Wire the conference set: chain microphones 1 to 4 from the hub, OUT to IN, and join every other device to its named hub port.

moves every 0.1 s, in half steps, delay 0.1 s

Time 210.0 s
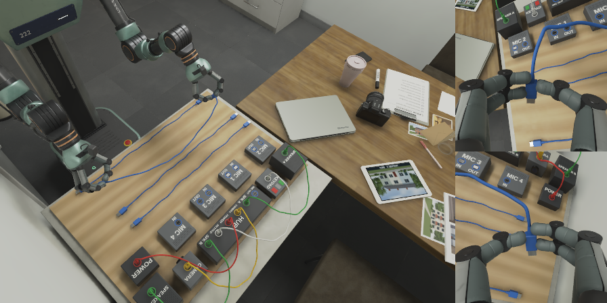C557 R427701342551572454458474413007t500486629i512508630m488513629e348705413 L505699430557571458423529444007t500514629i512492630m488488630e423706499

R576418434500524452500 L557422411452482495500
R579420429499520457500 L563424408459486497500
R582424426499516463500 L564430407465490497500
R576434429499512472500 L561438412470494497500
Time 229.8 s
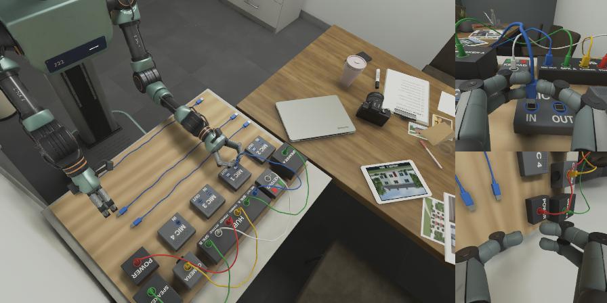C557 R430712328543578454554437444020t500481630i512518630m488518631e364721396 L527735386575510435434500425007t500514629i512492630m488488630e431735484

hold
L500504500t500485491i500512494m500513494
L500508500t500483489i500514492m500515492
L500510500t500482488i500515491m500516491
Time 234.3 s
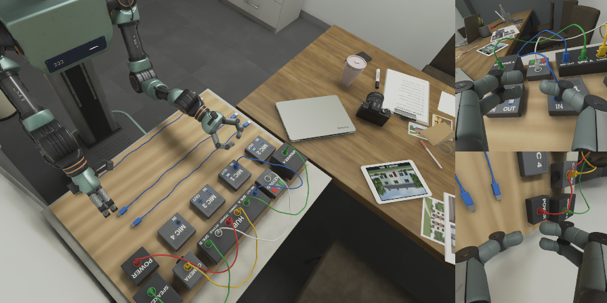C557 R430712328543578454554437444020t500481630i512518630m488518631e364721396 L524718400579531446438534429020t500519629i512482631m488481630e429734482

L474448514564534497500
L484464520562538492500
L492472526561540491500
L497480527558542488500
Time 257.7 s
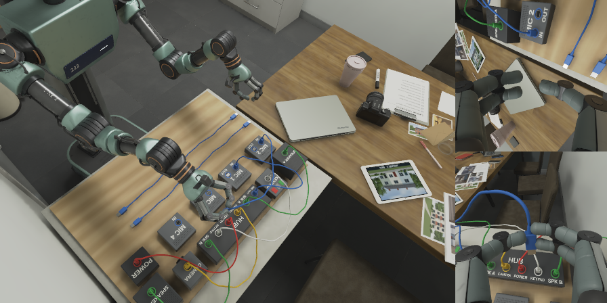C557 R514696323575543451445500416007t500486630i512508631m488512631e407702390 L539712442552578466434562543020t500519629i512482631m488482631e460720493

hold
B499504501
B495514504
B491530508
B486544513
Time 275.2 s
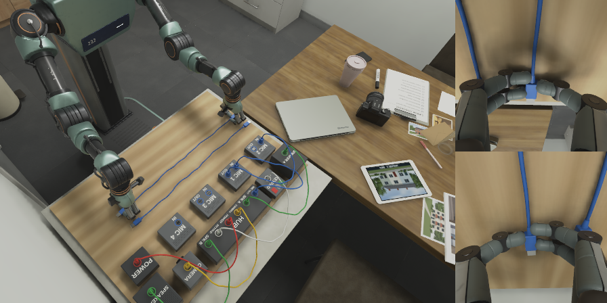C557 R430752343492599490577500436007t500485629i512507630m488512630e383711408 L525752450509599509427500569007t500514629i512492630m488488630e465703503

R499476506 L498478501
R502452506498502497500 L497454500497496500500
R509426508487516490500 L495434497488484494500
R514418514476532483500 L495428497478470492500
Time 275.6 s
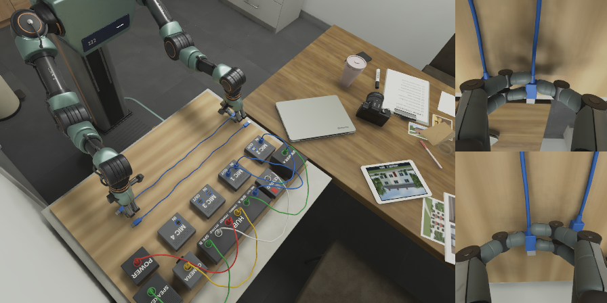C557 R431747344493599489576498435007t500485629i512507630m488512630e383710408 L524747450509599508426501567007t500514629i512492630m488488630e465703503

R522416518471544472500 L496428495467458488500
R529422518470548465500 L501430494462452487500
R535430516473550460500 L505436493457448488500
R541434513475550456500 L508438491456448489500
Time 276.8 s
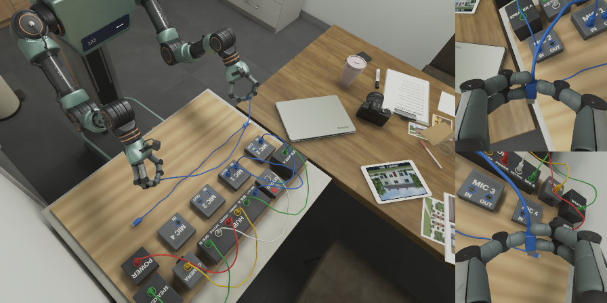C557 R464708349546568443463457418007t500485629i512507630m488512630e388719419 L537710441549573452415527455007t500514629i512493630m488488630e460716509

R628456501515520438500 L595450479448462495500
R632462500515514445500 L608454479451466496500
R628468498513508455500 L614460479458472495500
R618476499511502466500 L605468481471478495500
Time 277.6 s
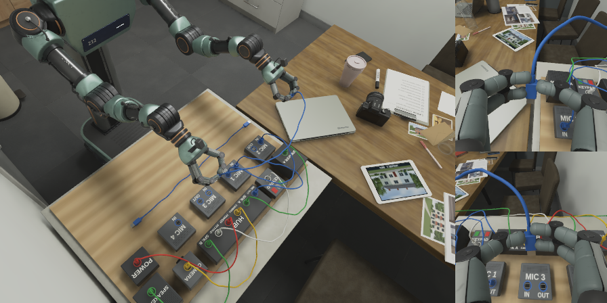C557 R509696349571544445439499421007t500485629i512507630m488512630e408702424 L575696433571544445438500421007t500514629i512493630m488488630e476702512

hold
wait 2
R498498501
L497498500
L496498498
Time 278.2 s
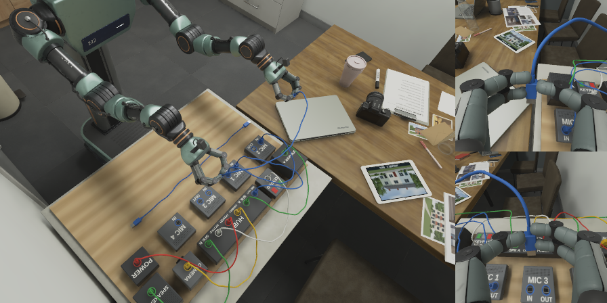C557 R510696348571543445439500421007t500485629i512507630m488512630e408701424 L576696433571544445438500421007t500514629i512493630m488488630e477701512

hold
hold
hold
R497532510495512491500
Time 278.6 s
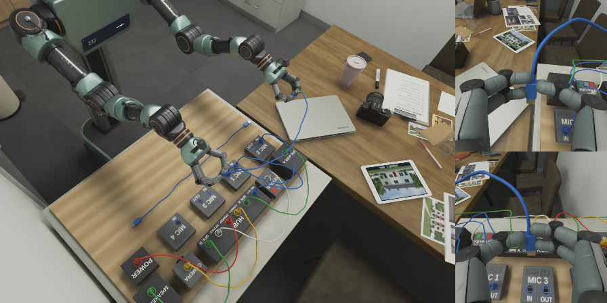C557 R510696348571543445439500421007t500485629i512507630m488512630e408701424 L575696433571544445438500421007t500514629i512493630m488488630e477701512

R495570519490522480500
R485602532483524472500
R473604537477522467500
R467608539477512470500
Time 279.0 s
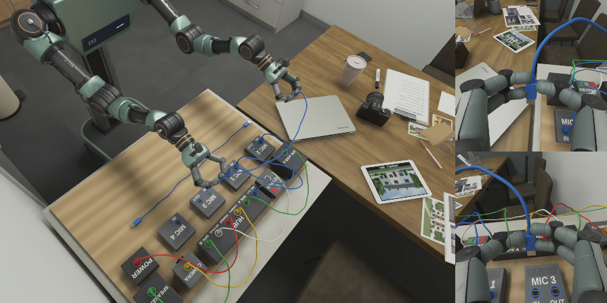C557 R508710352568529433429503430007t500485629i512507630m488512630e406713433 L576696433571544445438500421007t500514629i512493630m488488630e477701512

R467610536476500479500
R476596524481492489500
R484578512488490497500
R492544503493494501500
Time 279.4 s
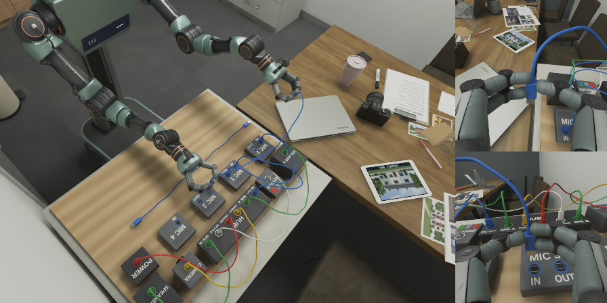C557 R503732358571509430430502429007t500485629i512507630m488512630e395728443 L575696433571544445438500421007t500514629i512493630m488488630e477701512

R497518502
hold
R497494502
hold
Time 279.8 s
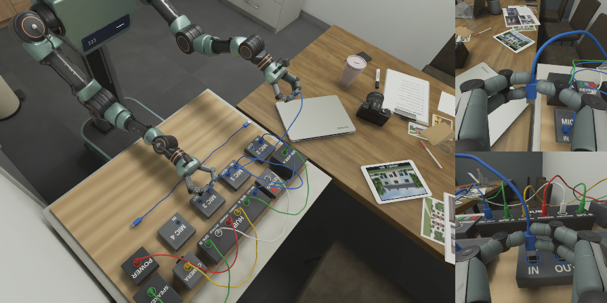C557 R503735358572509431431500428007t500485629i512507630m488512630e394729443 L575696433571544445438500421007t500514629i512493630m488488630e477701512

hold
hold
hold
hold
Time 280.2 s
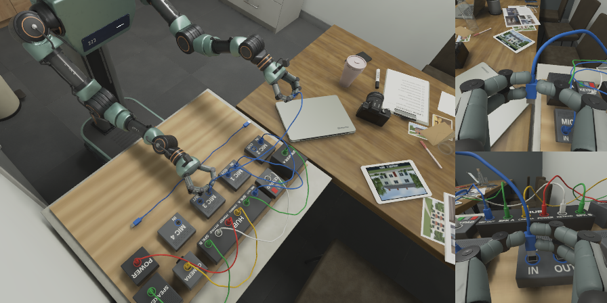C557 R503735358572509431431500428007t500485629i512507630m488512630e394729443 L575696433571544445438500421007t500514629i512493630m488488630e477701512

R496496501
hold
R496496501
hold
R497496500
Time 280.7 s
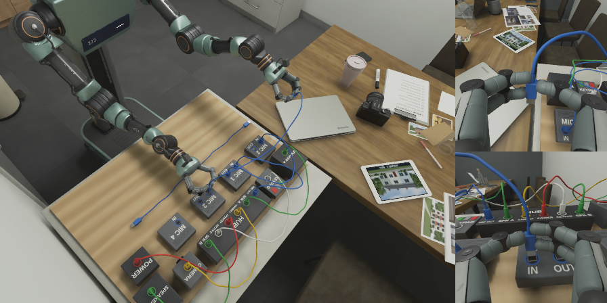C557 R502735358572509431431500428007t500485629i512507630m488512630e394729443 L575696433571544445438500421007t500514629i512493630m488488630e477701512

hold
R497498500t500516490i500487492m500487493
R497502502502498499500t500518488i500485491m500485492
R497506502
R497506500
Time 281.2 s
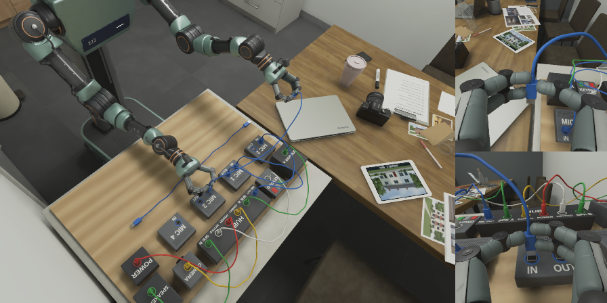C557 R502736358572509432431501427007t500485629i512507630m488512630e394729443 L575696433571544445438500421007t500514629i512493630m488488630e477701512

R497504500t500519488
R498502501
R497506502
R497508502
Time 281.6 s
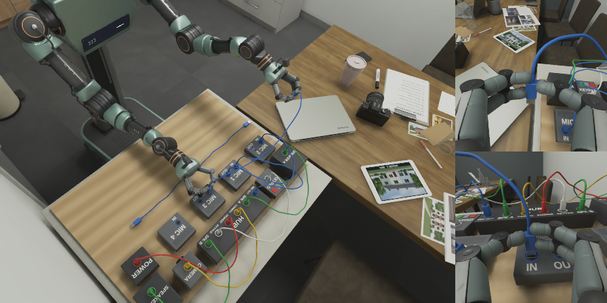C557 R502737358572509432431501427006t500486629i512507630m488512630e394729442 L575696433571544445438500421007t500514629i512493630m488488630e477701512

R497508502
hold
R497504500501500502500
hold
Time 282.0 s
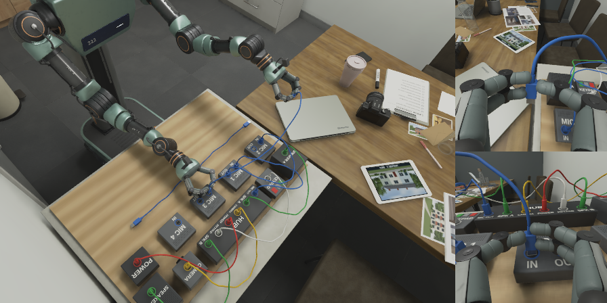C557 R502738358572509432431501427006t500486630i512507630m488512630e394729442 L575696433571544445438500421007t500514629i512493630m488488630e477701512

L498498501
hold
R496506501
R496514501500500500500
R495522504
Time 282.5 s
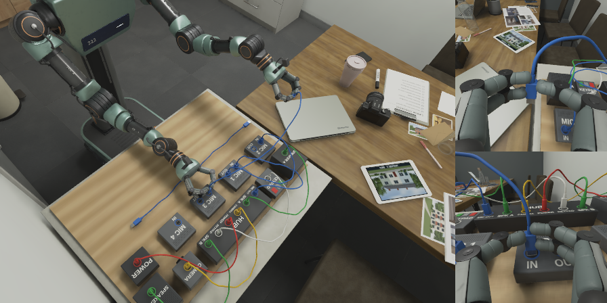C557 R502738358573509432431501427006t500486630i512507630m488512630e394728442 L575696433571544445438500421007t500514629i512493630m488488630e477701512

R495528504501500502500
R495530504504500505500
R494538502505500506500
R492542503506500508500
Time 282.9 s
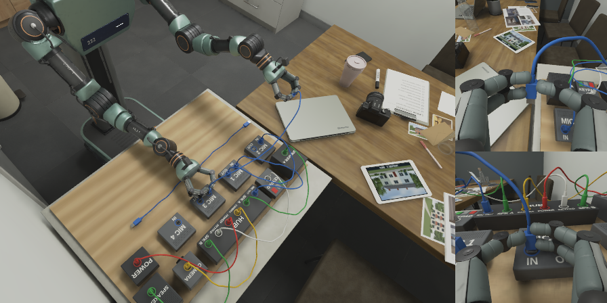C557 R502741358573509432432500427007t500486629i512507630m488512630e394728442 L575695433571543445438500421007t500514629i512493630m488488630e477701512

hold
hold
hold
hold
R494524502501502502500
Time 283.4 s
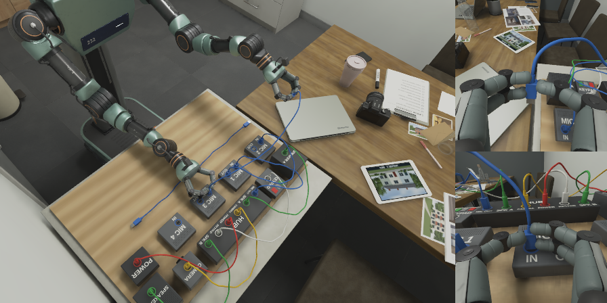C557 R502741358573511432432500427006t500486629i512507630m488512630e394728441 L575696433571544445438500421007t500514629i512493630m488488630e477700512

R494516502500502500500
R494508502499500498500
R496500501499500498500m500484491
R496498501499500498500t500513491i500490494m500489494
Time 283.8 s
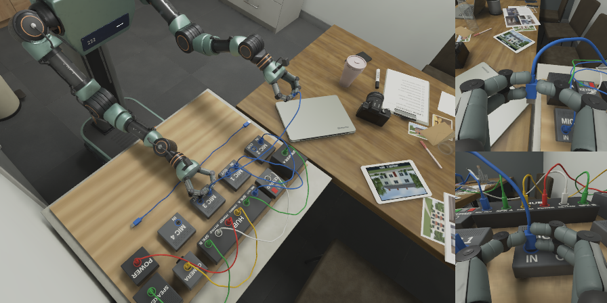C557 R503741358573509432432500427006t500486630i512507630m488512630e394728442 L575696433571544445438500421007t500514629i512493630m488488630e477701512

Rt500504497i500502498m500498498
R494498502t500496500i500510500m500505500
R494498502t500495500i500511500m500506500
Rt500495500i500511501m500506500
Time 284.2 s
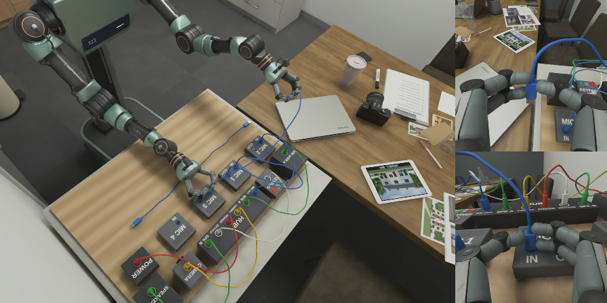C557 R503741358573509432432500427010t500485629i512510630m488514630e394728442 L576696433571544445438500421007t500514629i512493630m488488630e477701512

Ri500505500m500504500
R492492506t500499500i500501500
R487488513m500500501
R481486518t500501500m500499500
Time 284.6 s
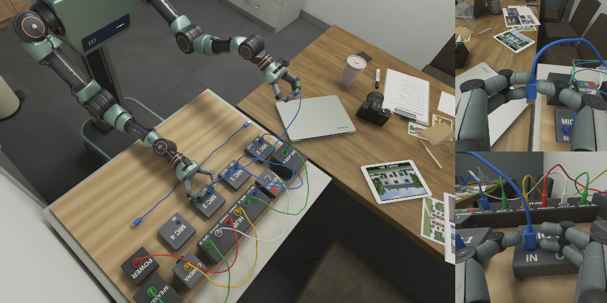C557 R502741358573509432431500427022t500480629i512519630m488519630e393729442 L575696433571544445438500421007t500514629i512493630m488488630e477701512

R478480520499502498500
R470452523495510504500
R463420521492516509500
R452410504489520524500
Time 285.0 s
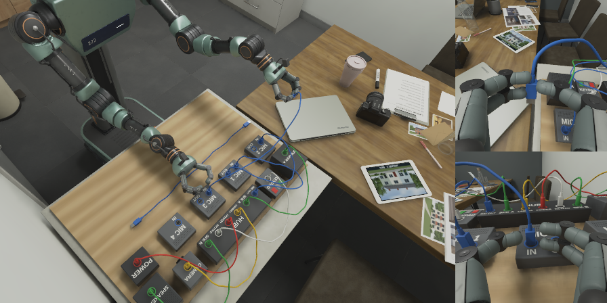C557 R498737362571509430430499429020t500481629i512519630m488518631e390733448 L575696433571544445438500421007t500514629i512493630m488488630e477701512

R446422489488518540500
R449432487492512552500
R456438496498504555500
R468440515503494559500
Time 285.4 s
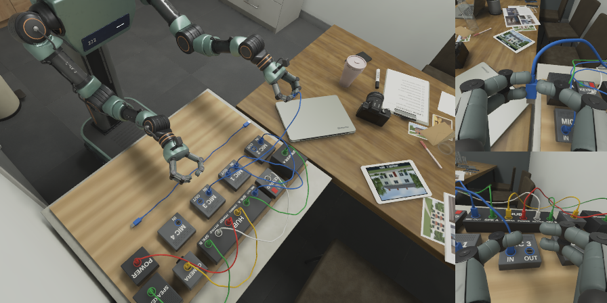C557 R488721361559519421425476438020t500481629i512518630m488518630e391733452 L575696433571544445438500421007t500514629i512493630m488488630e477701512

R477446529504482560500
R480452533503470559500
R478460530499462560500
R472472519495460558500
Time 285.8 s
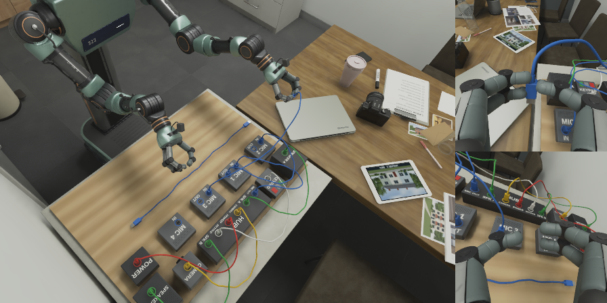C557 R483711366555543428448450431020t500481629i512518630m488518630e397728449 L575696433571544445438500421007t500514629i512493630m488488630e477701512

R470478511490456556500
R469486506490454551500
R469492506488452550500
R469498506487450548500
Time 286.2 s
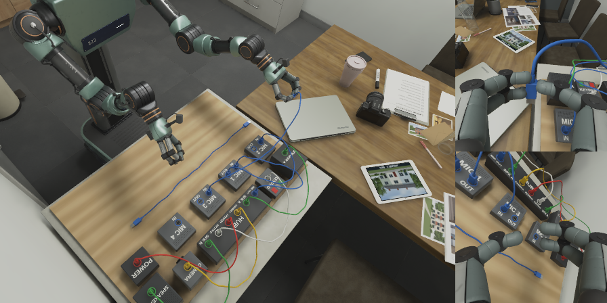C557 R476706369554562443499433426020t500481629i512518630m488518630e398723438 L575696433571544445438500421007t500514629i512493630m488488630e477701512

R474502505486448544500
R477510506488450540500
R481514505489454534500
R488518504491462527500
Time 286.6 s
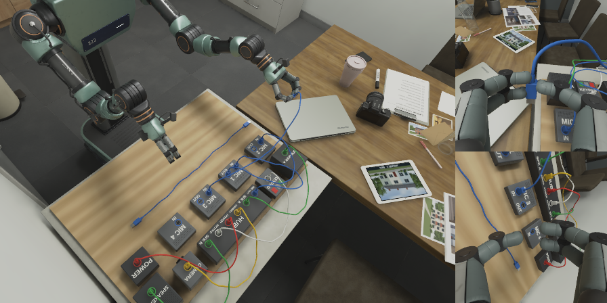C557 R472708370552572454539432438020t500481629i512518630m488518630e397721432 L575696433571544445438500421007t500514629i512493630m488488630e477701512

R492518503493470521500
R496512501496482511500
hold
hold
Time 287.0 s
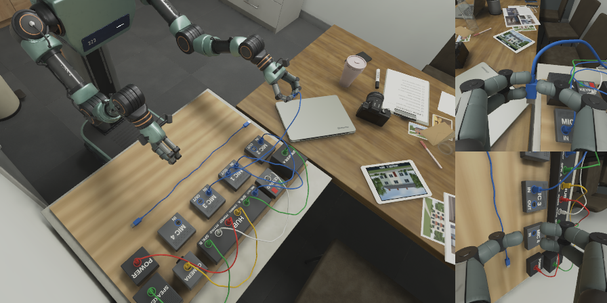C557 R470712371550578461562437453020t500481629i512518630m488518630e395720429 L575696433571544445438500421007t500514629i512493630m488488630e477701512

hold
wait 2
R500500503
hold
hold
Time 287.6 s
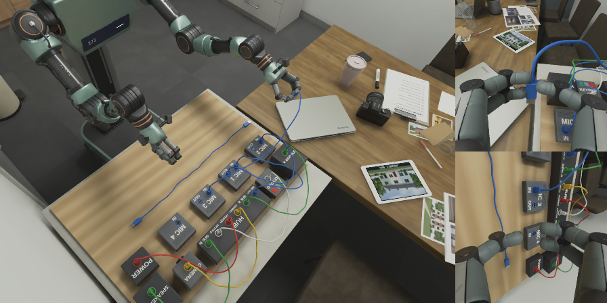C557 R470712371550578461561437452020t500481629i512518630m488518630e395720429 L575696433571544445438500421007t500514629i512493630m488488630e477701512

hold
B502496499
B506485495
B513470489
B518457484
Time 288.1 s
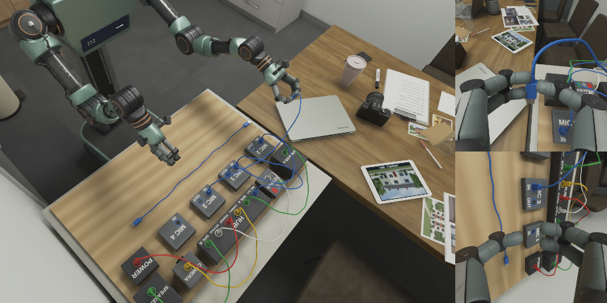C557 R469711368549578460561437452020t500481629i512518630m488518630e394721427 L574696429570544444438500422007t500514629i512493630m488488630e476701509

B521449481
B521449482
B518457484
R502492511500500500500 B512470489
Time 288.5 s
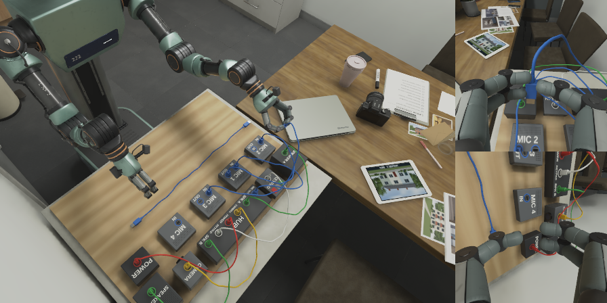C557 R454712339547578459558437448020t500481629i512518630m488518630e384721406 L562696395568544441434501425007t500514629i512493630m488488630e470701484

B505487495
hold
hold
hold
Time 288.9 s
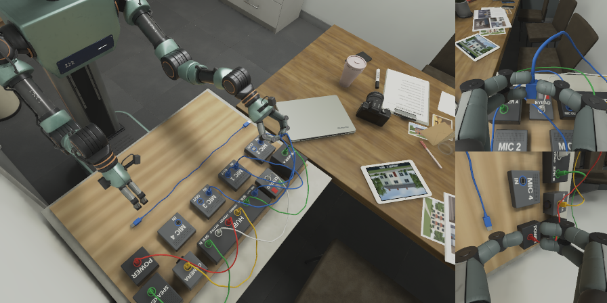C557 R450712334547578458558437448020t500481629i512518630m488518630e380720397 L559696388567544440433500426007t500514629i512493630m488488630e467701474

L496498496500500500500
L495498494
hold
hold
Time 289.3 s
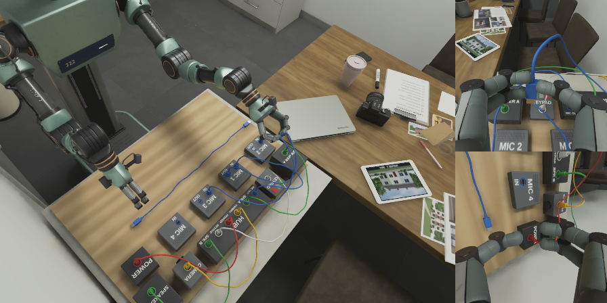C557 R450712334547578458558437447020t500481629i512518630m488518630e380720398 L559696388567544440433500426007t500514629i512493630m488488630e467701474

hold
hold
hold
hold
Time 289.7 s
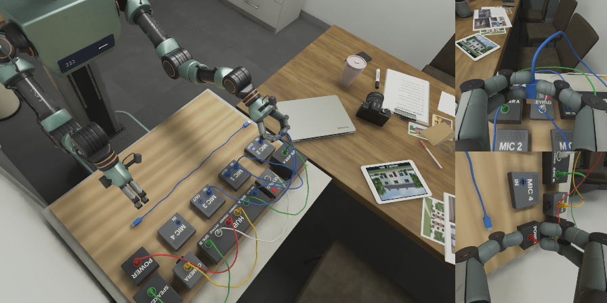C557 R450712334547578458558437448020t500481629i512518630m488518630e380720397 L559696388567544440433500426007t500514629i512493630m488488630e467701474

L487526528493492495500
L473556554486484488500
L459594570478480482500
L450606573473480476500
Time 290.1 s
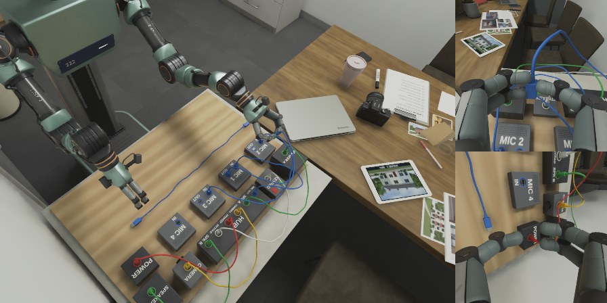C557 R450712334547578458558437448020t500481629i512518630m488518630e380720397 L555706397575534443440498420007t500514629i512493630m488488630e458717481

L449618563476486473500
L457614548480494472500
L473602530488502478500
L485582516495506486500
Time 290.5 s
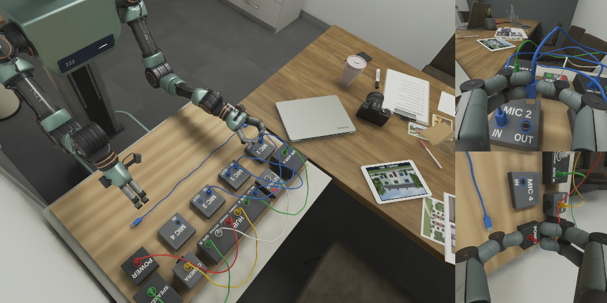C557 R450712334547578458558437448020t500481629i512518630m488518630e380720397 L547726406582514444444496417007t500514629i512493630m488488630e444733491

L494548508
L496518504500502497500
hold
hold
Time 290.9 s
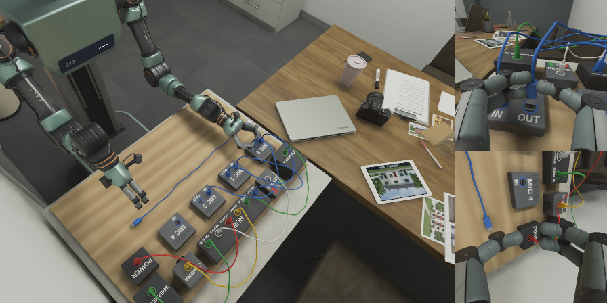C557 R450712334547578458558437448020t500481629i512518630m488518630e380720397 L546735408581509442442498419007t500514629i512493630m488488630e441736496

L500496500
hold
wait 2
L499502501499500499500
L499506501
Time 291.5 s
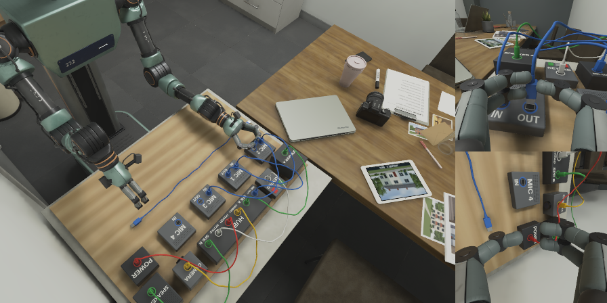C557 R450712334547578458558437448020t500481629i512518630m488518630e380720397 L546735408581509442442498419007t500514629i512493630m488488630e441736496

L497508503
L499506501
L499506501
L499504501
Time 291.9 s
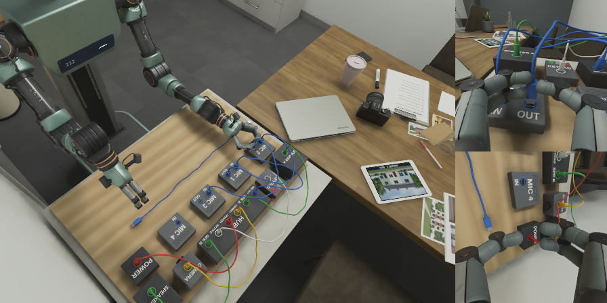C557 R450712334547578458558437448020t500481629i512518630m488518630e380720397 L546737408581509442442498419007t500514629i512493630m488488630e440737496

L500508503500502500500
L500508503500504500500
L500506503
hold
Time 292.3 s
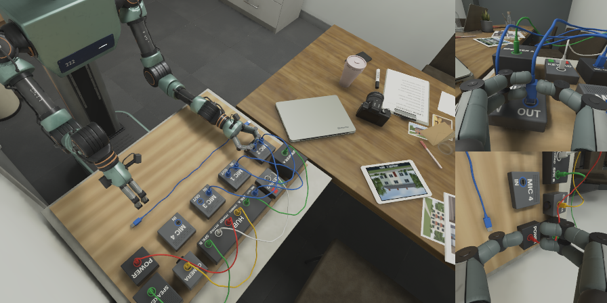C557 R450712334547578458558437448020t500481629i512518630m488518630e380720397 L546738408580508441441498420007t500514629i512493630m488488630e441737497

hold
L500512503501502504500t500487492i500511494m500511495
L500520503501504507500
L500528503504504507500
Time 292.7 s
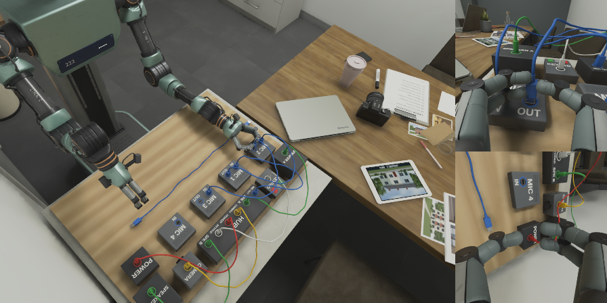C557 R450712334547578458558437448020t500481629i512518630m488518630e380720397 L546738408580509440440498420007t500515629i512493630m488488630e441737497

L498532504505502506500
L497538503505502506500
L498540504505500509500
L498538504
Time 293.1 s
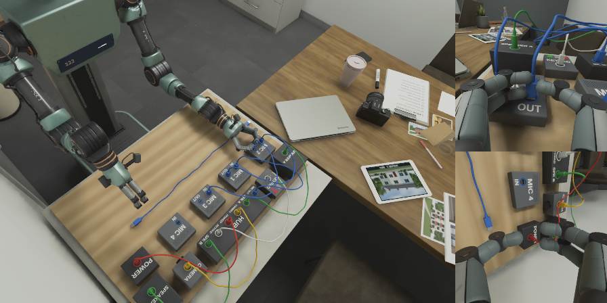C557 R450712334547578458558437448020t500481629i512518630m488518630e380720397 L546740408578512439439498421007t500515629i512493630m488488631e442736497

hold
hold
L498526504500500503500
L498518504
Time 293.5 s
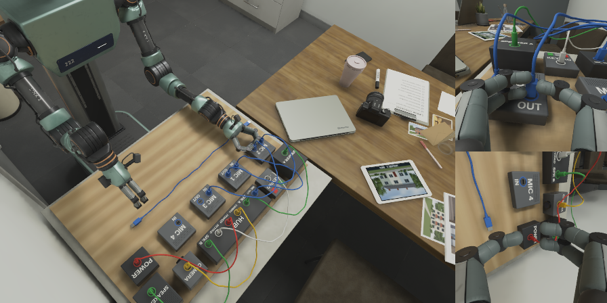C557 R450712334547578458558437448020t500481629i512518630m488518630e380720397 L546741408578513439439498421007t500515629i512493630m488488631e442736497

L500510503500502500500
L500502503499500499500t500486492
L499500501497496497500t500490494i500506496m500507495
L499498501499492499500t500498498i500497499m500500498
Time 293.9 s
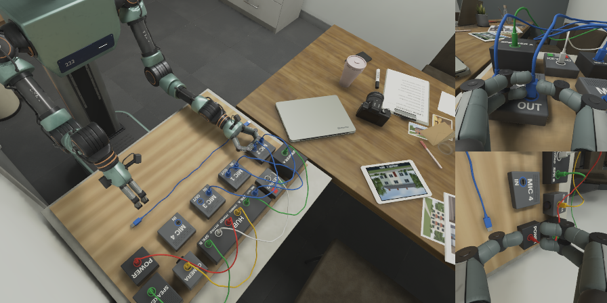C557 R450712334547578458558437448020t500481629i512518630m488518630e380720397 L546741408579512439439498421007t500515629i512493630m488488631e442737497

Lt500504500i500490500m500495499
Lt500505500i500490500m500495499
Lt500505501i500490501m500496500
Li500496500
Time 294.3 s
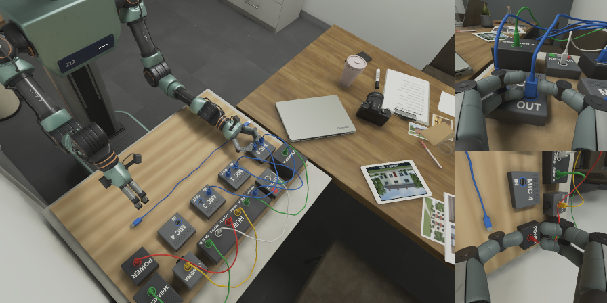C557 R450712334547578458558437448020t500481629i512518630m488518630e380720397 L546741408580512442442498419017t500518629i512484630m488483630e441737496

L494492505t500501500i500499500
L487490509
L481488515t500499500
R497500503 L478482517500498500500
